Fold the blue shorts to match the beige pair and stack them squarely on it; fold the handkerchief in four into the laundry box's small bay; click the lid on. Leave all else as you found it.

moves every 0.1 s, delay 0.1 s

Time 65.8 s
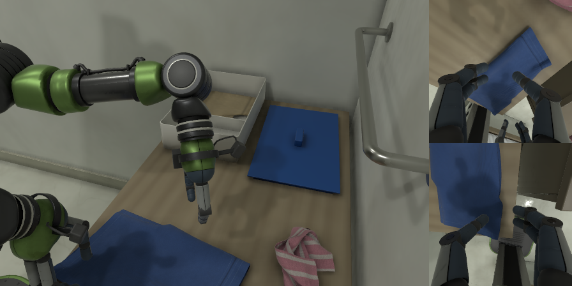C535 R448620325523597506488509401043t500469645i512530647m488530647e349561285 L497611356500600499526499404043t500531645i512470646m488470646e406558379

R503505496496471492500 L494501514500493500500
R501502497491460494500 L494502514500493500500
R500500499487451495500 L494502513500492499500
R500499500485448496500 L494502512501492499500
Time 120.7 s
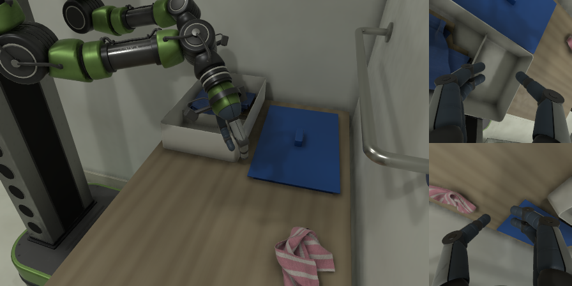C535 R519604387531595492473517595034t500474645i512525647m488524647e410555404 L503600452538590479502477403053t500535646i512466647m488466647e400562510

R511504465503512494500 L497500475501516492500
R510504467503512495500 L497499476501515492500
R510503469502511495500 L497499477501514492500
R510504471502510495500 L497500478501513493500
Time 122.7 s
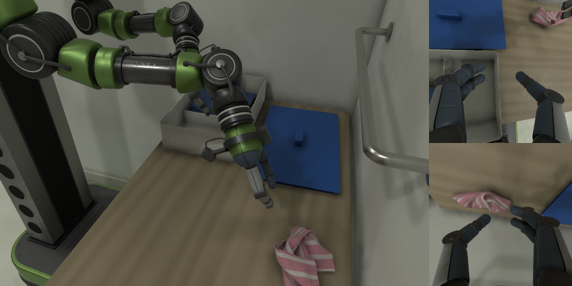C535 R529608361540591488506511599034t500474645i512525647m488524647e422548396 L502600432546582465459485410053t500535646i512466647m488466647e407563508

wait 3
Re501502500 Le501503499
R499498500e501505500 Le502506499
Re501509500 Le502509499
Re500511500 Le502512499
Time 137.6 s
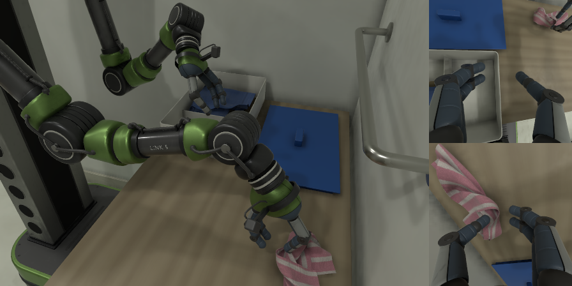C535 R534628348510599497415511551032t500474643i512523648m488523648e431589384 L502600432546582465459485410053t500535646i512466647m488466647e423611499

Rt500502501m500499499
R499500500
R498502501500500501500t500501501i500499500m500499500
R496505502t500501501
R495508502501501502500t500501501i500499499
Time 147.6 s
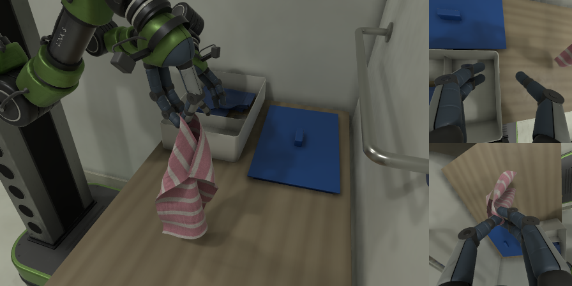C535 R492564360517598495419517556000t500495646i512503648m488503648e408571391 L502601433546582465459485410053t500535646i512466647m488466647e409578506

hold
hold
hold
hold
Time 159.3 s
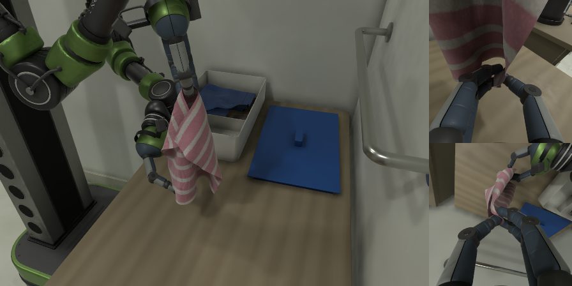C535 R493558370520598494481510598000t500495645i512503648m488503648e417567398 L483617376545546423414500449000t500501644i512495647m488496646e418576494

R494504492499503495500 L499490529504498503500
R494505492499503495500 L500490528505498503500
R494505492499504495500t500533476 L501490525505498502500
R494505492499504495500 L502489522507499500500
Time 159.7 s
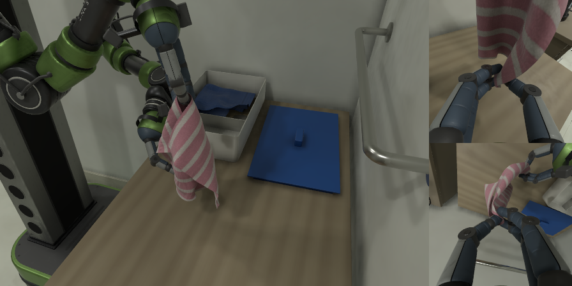C535 R491560367526596492485512598000t500495645i512503648m488503648e412569397 L483613386545551427415500447000t500501644i512495647m488496646e414577500

R494505492499504495500 L502489518509501498500
R495504492499503495500 L502489515511504494500
R495504493500503496500 L502489513513506492500
R495504493500503496500 L503489513514507490500
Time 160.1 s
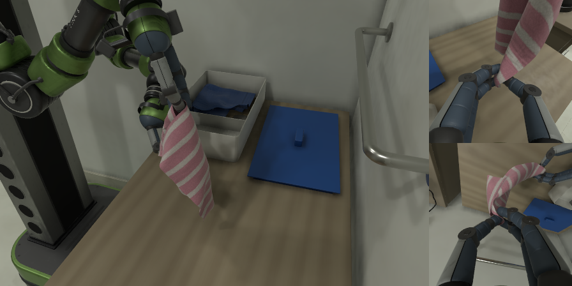C535 R489562364531595490490513599000t500495645i512503648m488503648e408571397 L483610392546557432414508450000t500501644i512495647m488496646e413577501

R495504493500503496500 L503488512515507490500
R494505493500503496500 L504488512515507489500
R495504494500503496500 L504487511515507489500
R495504494500503496500 L504488510515507489500
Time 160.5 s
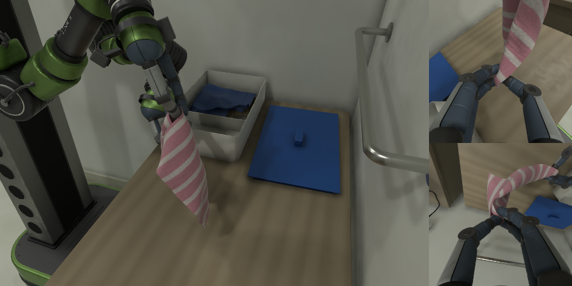C535 R488564361535593490494513599000t500495645i512503648m488503648e404572396 L485606396547563439412527460000t500500644i512495647m488496646e415577499

R496504494500504497500 L504488509515507490500
R496504494500504497500 L504488508515506490500
R496503495500503497500 L504489507515506490500
R496503496500503496500 L504489506514506490500
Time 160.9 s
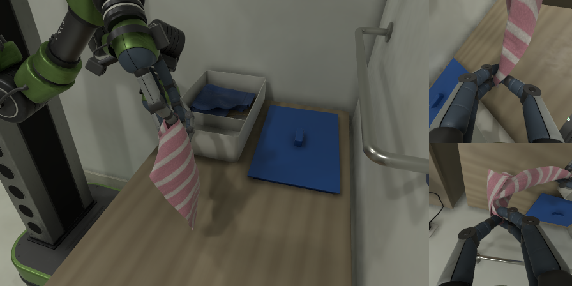C535 R487565359538592488499513599000t500496645i512503648m488503648e401573396 L486603400551568447414544474000t500500644i512495647m488497646e417577496

R496502496500503496500 L505489505514507490500
R497502496500503497500 L505490504513506491500
R497502497500502497500 L506490502513506491500
R498502497500502497500 L506490501512506492500
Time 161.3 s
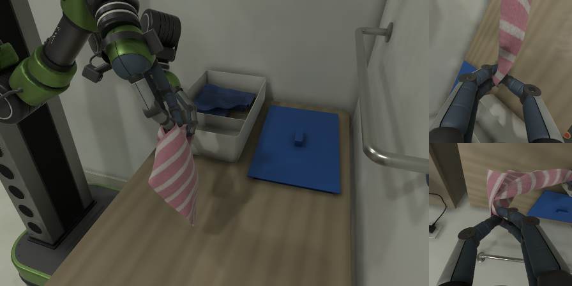C535 R486566357541590487503513599000t500496645i512503648m488503648e399574396 L489599402555570454418556489000t500500644i512495647m488497646e420576492

R498502498500502497500 L506491500511506492500
R498502498500503497500 L506491500511505492500
L506493500510504493500
R498500500 L504494500
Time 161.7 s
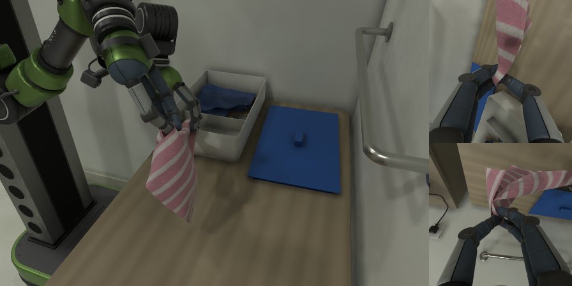C535 R486567356544589486506512599000t500496645i512503648m488503648e397574397 L491596402558571460424564502000t500500644i512495647m488497646e423575487

R499499500500501499500 L502497500503501498500
R499499501
hold
hold
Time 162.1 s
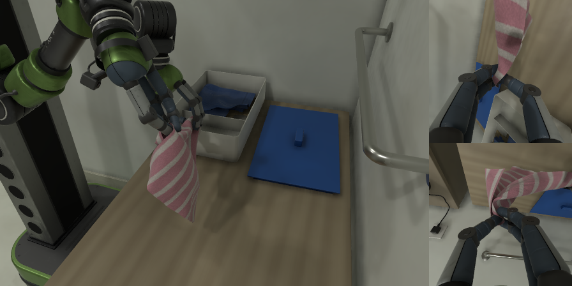C535 R486567356545588486507512599000t500496645i512503648m488503648e397575397 L492595401560571462425566506000t500500644i512495647m488497646e423574486

hold
L499499501
R499500501 L499498501
Re498497500 L499496501e500496500
Re496494501 L499492501e500493500
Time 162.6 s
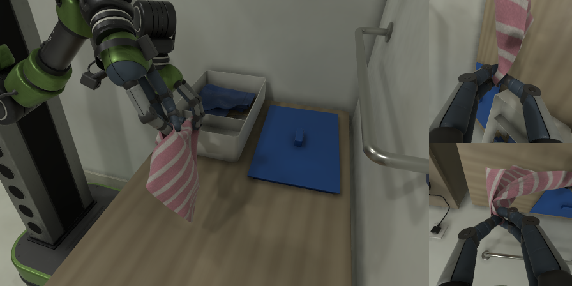C535 R486568356545588486507512599000t500496645i512503648m488503648e396574397 L492595401560571462425566506000t500500644i512495647m488497646e423574486

Re494490501 L499489501e500488500
R499500501e492488502 L499486501e500486500
Re490486502 L499483501e501483500
Re489483503 L500481501e501480499
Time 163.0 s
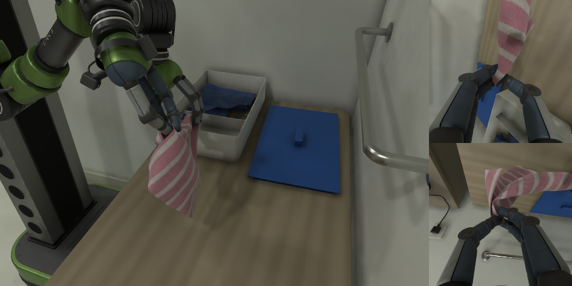C535 R486568356545588486507512599000t500496645i512503648m488503648e394571397 L492591401560571462425566506000t500500644i512495647m488497646e423569486

Re488481503 L500478501e501478499
Re487479503 L500476501e501476499
Re488478503 L499474501e501475499
R499500501e488477503 L499473501e501474499
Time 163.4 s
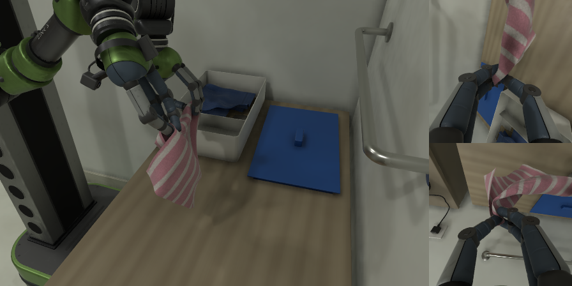C535 R486568356545588486507512599000t500496645i512503648m488503648e389564398 L492584402560571462425566506000t500500644i512495647m488497646e423562486

Re488476503 L499473501e501474499
Re489476503 L499473500e501474499
Re490476502 L499473500e501474499
Re491476502 L499473501e501474499
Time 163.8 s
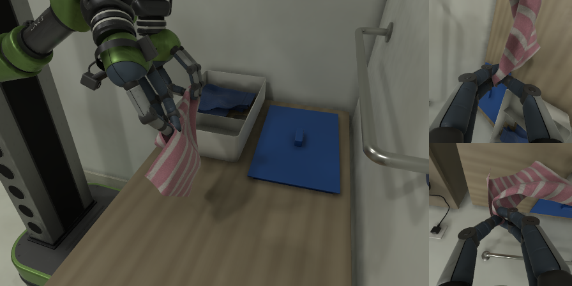C535 R486568356545588486507512599000t500496645i512503648m488503648e385555399 L492574401560571462425566506000t500500644i512495647m488497646e423553486

Re491476502 L499474501e501474500
Re492475502 L499475501e500474500
Re493475502 L499477501e500475500
Re494478501 L499480501e500477500
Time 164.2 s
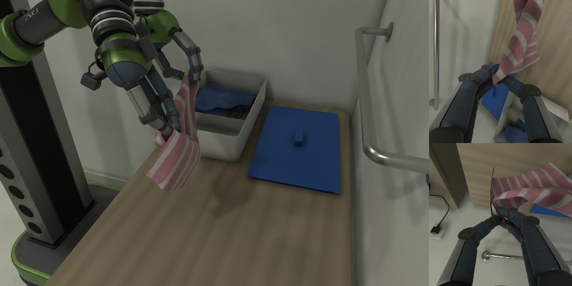C535 R486568356545588486507512599000t500496645i512503648m488503648e382547400 L492565401560571462425566506000t500500644i512495647m488497646e423544486

R499499501e496482501 L500482501e500481500
Re497486501 L500485501e501485500
R499498500e498489500 L500487501e501488499
Re499492500 L499491501e501492499
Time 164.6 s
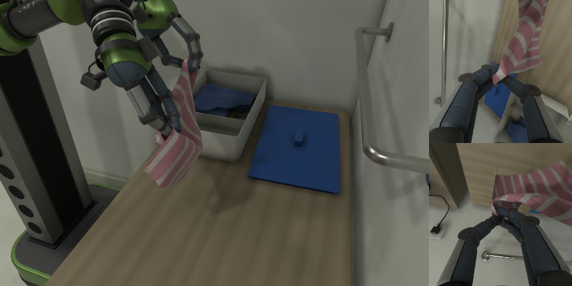C535 R486568356545588486507512599000t500496645i512503648m488503648e380541401 L492559401560571462425566506000t500500644i512495647m488497646e423538486

L499494501e500495499
hold
hold
hold
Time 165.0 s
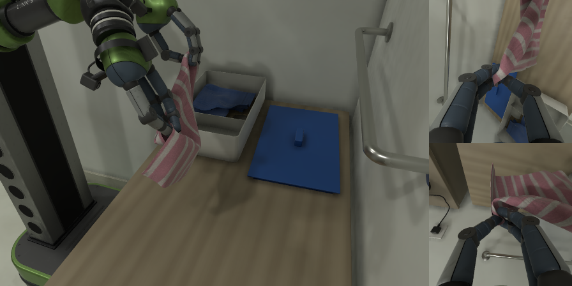C535 R486568356545588486507512599000t500496645i512503648m488503648e380540401 L492558401560571462425566506000t500500644i512495647m488497646e423537486

hold
hold
hold
hold
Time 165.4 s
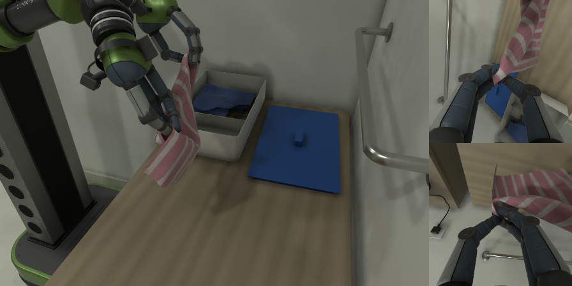C535 R486568356545588486507512599000t500496645i512503648m488503648e380540401 L492558401560571462425566506000t500500644i512495647m488497646e423537486

hold
hold
hold
hold
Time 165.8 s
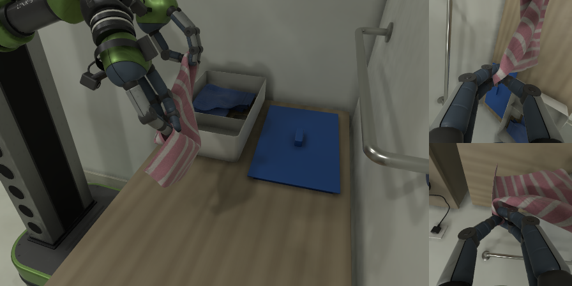C535 R486568356545588486507512599000t500496645i512503648m488503648e380540401 L492558401560571462425566506000t500500644i512495647m488497646e423537486

hold
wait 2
R499504503504504499500
R499509505507507497500
R499513507510511495500
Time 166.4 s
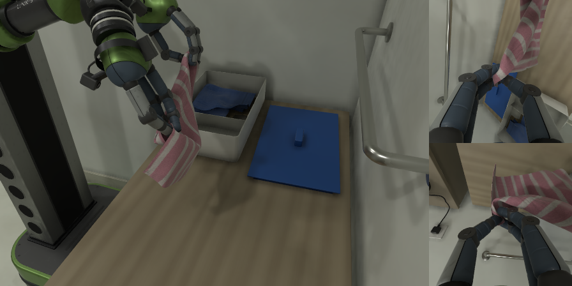C535 R486568356545588487509510599000t500496645i512503648m488503648e380540401 L492558401560571462425566506000t500500644i512495647m488497646e423537486

R499515508512512495500
R498517508513514494500
R498518508514515494500
R498519509514516494500
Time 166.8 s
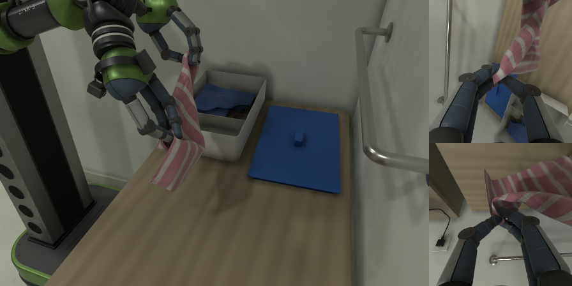C535 R486574359549587493524495597000t500495645i512503648m488503648e380540401 L492558401560571462425566506000t500500644i512495647m488497646e423537486

R499519509515516494500
R498520510515516494500
R498519509515516494500
R498520509515516494500
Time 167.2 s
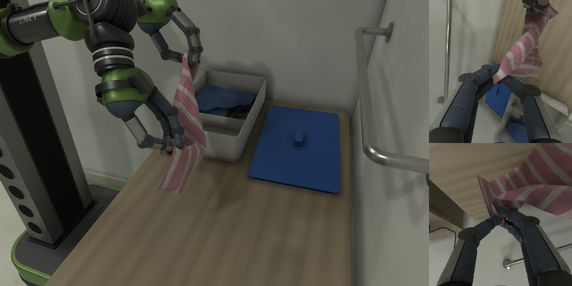C535 R485581362554584498541476588000t500496645i512503648m488503648e379540401 L492558401560571462425566506000t500500644i512495647m488497646e423537486

R498519509515515494500
R498518509514515494500
R498517509513514494500
R498516508512513495500
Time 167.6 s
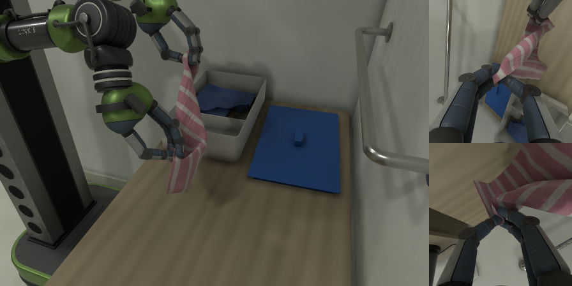C535 R485588365560580502554458573000t500496645i512503648m488503648e378540401 L492558401560571462425566506000t500500644i512495647m488497646e423537486

R499514507510511495500
R499508505507507497500
hold
R499500501
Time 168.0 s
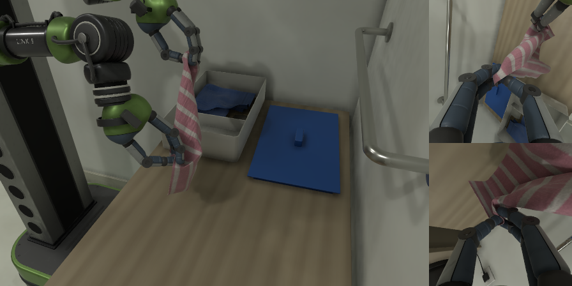C535 R485592367564577504560448561000t500496645i512503648m488503648e377540401 L492558401560571462425566506000t500500644i512495647m488497646e423537486

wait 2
Rt500532477i500471482m500471482
Rt500519486i500484489m500484489
Rt500492498i500511498m500511498
Rt500474500i500527499m500527499
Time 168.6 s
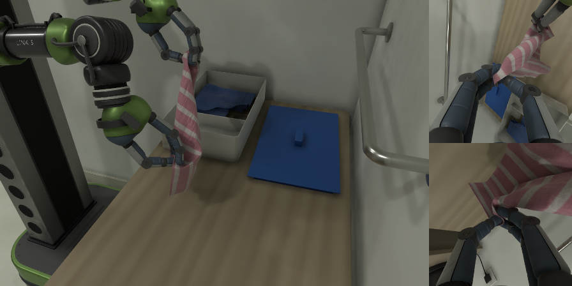C535 R485593367564577504560447561000t500495644i512504646m488504646e377540401 L492558401560571462425566506000t500500644i512495647m488497646e423537486

Rt500472502i500527500m500527500
Rt500474502i500525501m500526501
Rt500488500i500513500m500513500
Rt500495500i500506500
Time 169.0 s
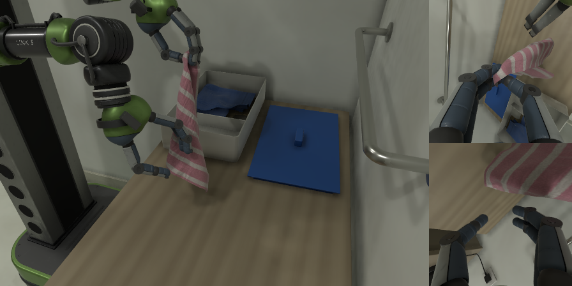C535 R485593367564577504560447561051t500465646i512533647m488533647e377540401 L492558401560571462425566506000t500500644i512495647m488497646e423537486

hold
hold
hold
hold
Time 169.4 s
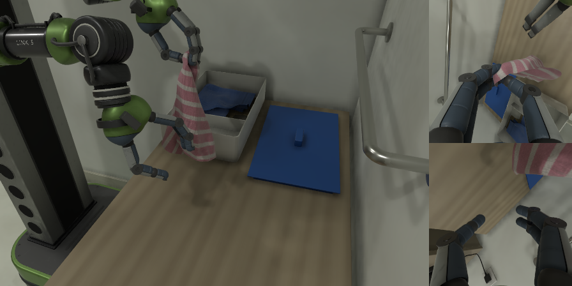C535 R485592367564577504560447561053t500464646i512534647m488535646e377540401 L492558401560571462425566506000t500500644i512495647m488497646e423537486

R499499501500501500500
R497500500504503499500
R493501498508506499500
R491502497511509498500
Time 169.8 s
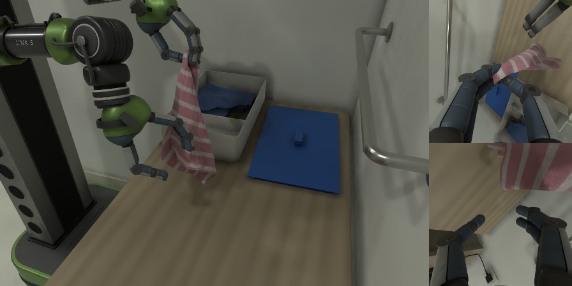C535 R484593367564576505561445556053t500464646i512534647m488535646e377540401 L492558401560571462425566506000t500500644i512495647m488497646e423537486

R489503496513510498500
R489503497514510498500
R488503497515511498500
R489503497515511498500
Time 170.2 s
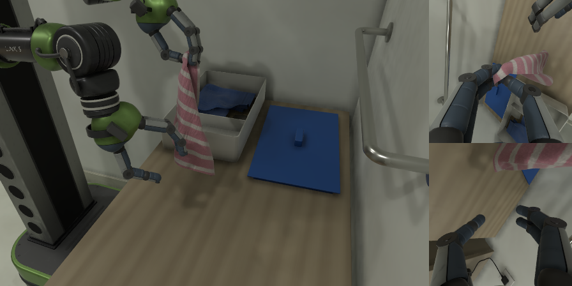C535 R481594365567574509566436539053t500464646i512534647m488535646e376540401 L492558401560571462425566506000t500500644i512495647m488497646e423537486

R489504498516512499500
R489504499516512499500
R488504499517512498500
R488504499517513498500
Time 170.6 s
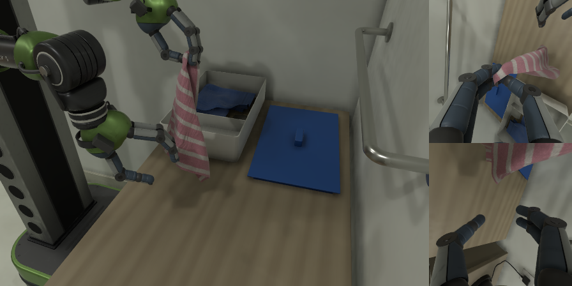C535 R477595364569571513569429515053t500464646i512534647m488535646e375540401 L492558401560571462425566506000t500500644i512495647m488497646e423537486

R488504499518513498500
R489504501518514498500
R489505502518513498500
R489504502519513499500
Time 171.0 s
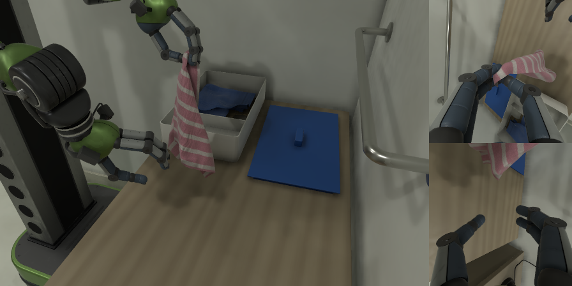C535 R474597364573566517568428488053t500464646i512534647m488535646e374540402 L492558401560571462425566506000t500500644i512495647m488497646e423537486

R489505502520511501500
R490505503521510503500
R491505504521509503500
R491504504521509503500
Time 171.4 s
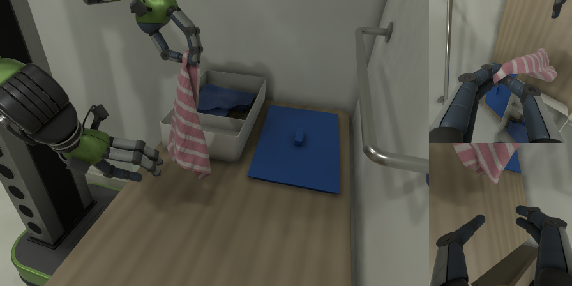C535 R470599365574563523567436462053t500464646i512534647m488535646e375540400 L492558401560571462425566506000t500500644i512495647m488497646e423537486

R491504505521509503500
R491504506521509503500
R492504507521509503500
R492505507520509503500
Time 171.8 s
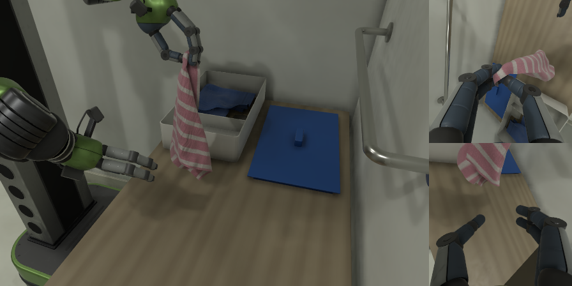C535 R467601367574559530564451440053t500464646i512534647m488535646e377540398 L492558401560571462425566506000t500500644i512495647m488497646e423537486

R493505507520509503500
R493505507519509504500
R493505508518508503500
R494504508518508503500
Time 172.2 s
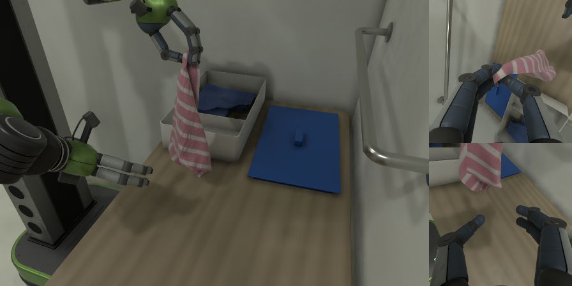C535 R465603369575555536558470424053t500464646i512534647m488535646e378540397 L492558401560571462425566506000t500500644i512495647m488497646e423537486

R494504509517507502500
R495504509516507503500
R495504509515507503500
R496504509515507502500
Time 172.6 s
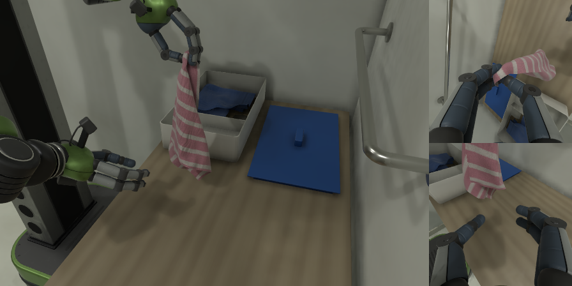C535 R463604372577551540552488415053t500464646i512534647m488535646e378540396 L492558401560571462425566506000t500500644i512495647m488497646e423537486

R496503508514506502500
R497502506509504501500
hold
hold
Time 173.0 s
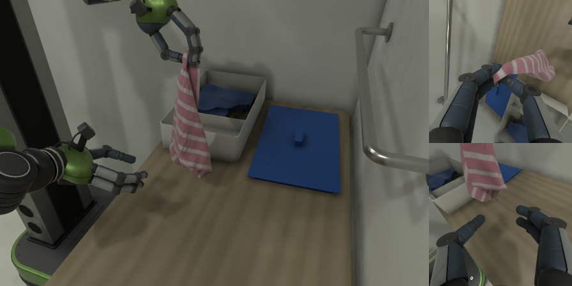C535 R462605374578547541547500412053t500464646i512534647m488535646e378540395 L492558401560571462425566506000t500500644i512495647m488497646e423537486

hold
hold
hold
hold
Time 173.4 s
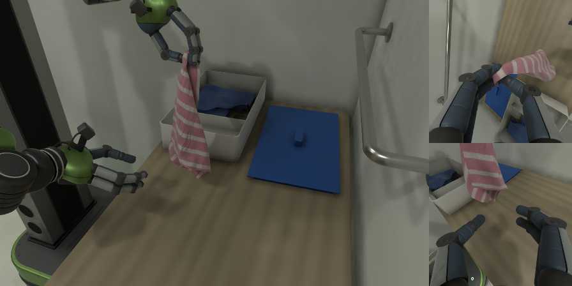C535 R462605374578547541547500412053t500464646i512534647m488535646e378540395 L492558401560571462425566506000t500500644i512495647m488497646e423537486

R499500502
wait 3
R500499501
hold
L500499501502503498500
R499499502 L500498502505506496500
L501498502507509494500
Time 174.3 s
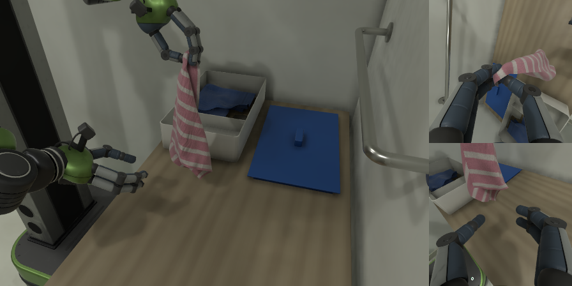C535 R462605374578547541547500412053t500464646i512534647m488535646e378540395 L492558401560571462427567510000t500500644i512495647m488497646e423537486

R499499503501501500500 L501498502509511493500
R499498504 L501498502510512492500
R499498504 L501497502511512491500
R499498504500501499500 L501497502511513491500
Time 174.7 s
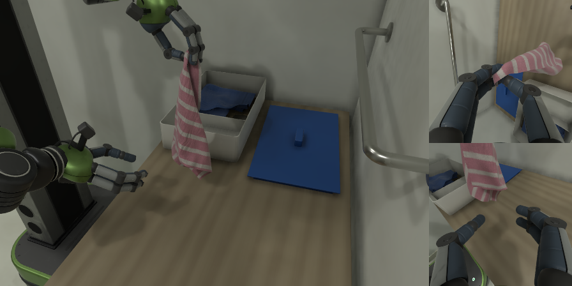C535 R462605375578547541546501411053t500464646i512534647m488535646e378540396 L493557402561570462435571527000t500500643i512495647m488498646e424536484

R499498504 L501497502511513490500
R499498505500501499500 L502497502512514490500m500522486
R499498506500501500500 L502497502512514490500
R499499507500501500500 L502496502512514490500
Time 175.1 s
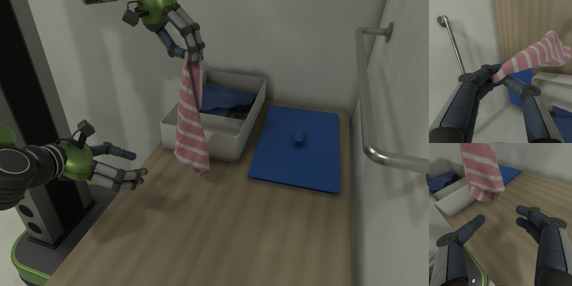C535 R462605376579546540545500411053t500464646i512534647m488535646e377540398 L494556402563568462450573547000t500499643i512495647m488500645e423536483

R499499507500501500500 L502496502512515489500
R499498506500502499500 L502496502513515489500i500528483
R499498506 L503497502513516489500t500472479
R499498507 L503497503514516489500
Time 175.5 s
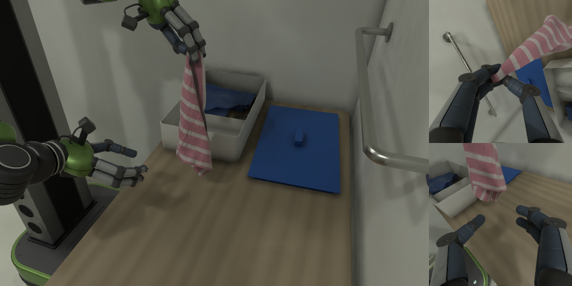C535 R462604378580546539543500410053t500464646i512534647m488535646e375540400 L495555402564566461469569566000t500499643i512495647m488500644e423536482

R499499508500501500500 L503496503514516489500
R500498508500501499500 L502496502514516489500
R500498508 L503496502514516490500
R500498508500501499500 L503496502514517491500
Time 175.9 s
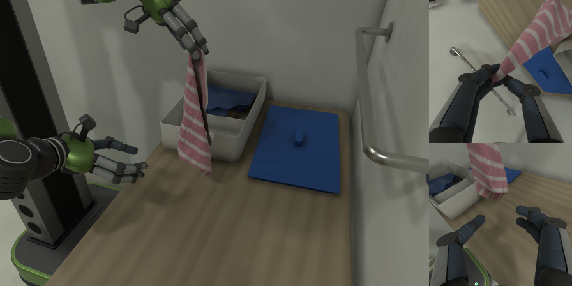C535 R462604380581545538542500409053t500464646i512534647m488535646e373540402 L496554403564565459492558581000t500498643i512495647m488501644e422536482

R499499509 L503496503514517492500
R500499509500501499500 L503496503514517493500
R500498509501501499500 L503496503514517493500
R500498510 L503496502514517493500
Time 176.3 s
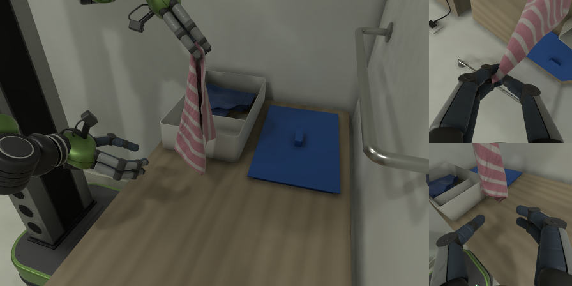C535 R462604383582544537541500409053t500464646i512534647m488535646e372540403 L497553403561567458514543589000t500498643i512495647m488501644e421536483

R500498510500501499500 L503496502514516493500m500519488
R500499511500501499500 L503496502513516493500
R500498510 L503496502513515494500
R500498510 L503496502513515494500
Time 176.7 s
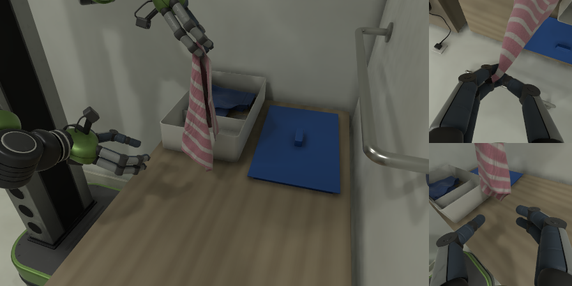C535 R462603386582544537540500409053t500464646i512534647m488535646e370540405 L499552404558570457535526590000t500498643i512495647m488502644e421536483

R501498510500501499500 L503496502512514494500
R501499510 L502497502511514494500
R500499510 L502497502511513495500
R500498509 L502496502511512495500
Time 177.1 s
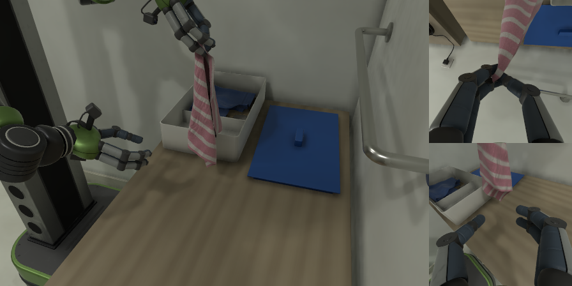C535 R462603389583543536540500408053t500464646i512534647m488535646e368540407 L500551404555572458551511585000t500498643i512495647m488502644e420537484

R500498509500501499500 L502496501510512495500
R500499507 L501497501507509496500
R500499505 L500499501504505498500
hold
